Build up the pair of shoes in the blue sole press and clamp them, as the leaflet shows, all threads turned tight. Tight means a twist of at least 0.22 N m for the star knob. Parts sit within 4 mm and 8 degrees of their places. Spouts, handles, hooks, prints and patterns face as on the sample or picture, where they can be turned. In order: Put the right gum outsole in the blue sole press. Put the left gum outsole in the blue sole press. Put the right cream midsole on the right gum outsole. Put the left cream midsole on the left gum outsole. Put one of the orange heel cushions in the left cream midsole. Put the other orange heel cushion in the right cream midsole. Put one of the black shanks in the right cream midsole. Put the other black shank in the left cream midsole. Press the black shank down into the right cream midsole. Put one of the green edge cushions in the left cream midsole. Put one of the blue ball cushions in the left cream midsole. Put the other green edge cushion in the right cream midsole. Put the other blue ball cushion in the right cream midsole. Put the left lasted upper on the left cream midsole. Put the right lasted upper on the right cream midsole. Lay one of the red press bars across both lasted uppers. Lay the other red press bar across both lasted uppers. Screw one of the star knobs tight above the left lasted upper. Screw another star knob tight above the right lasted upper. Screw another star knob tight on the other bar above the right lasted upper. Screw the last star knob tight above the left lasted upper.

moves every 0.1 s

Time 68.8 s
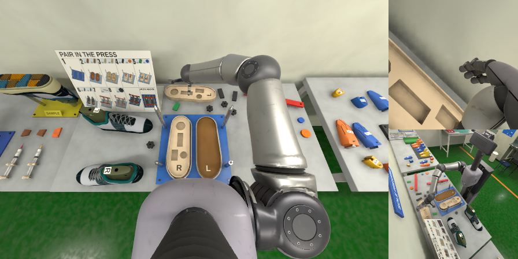C566 R496641379500600502511498599081t512477595i518602596m503602597r489603594e538556308 E500566

R499539499
R499532499
R500524499
R500518499
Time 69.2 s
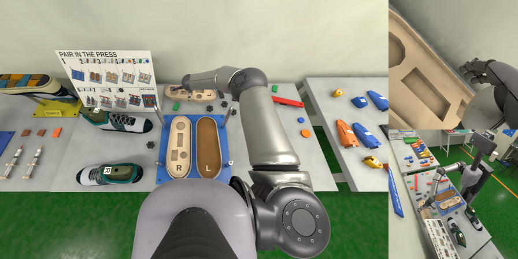C566 R496652379500600502511498599081t512477595i518602596m503602597r489603594e536565309 E500566

R500511499
R499505499
hold
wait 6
Rt501505503i500495503m500496503r500494504
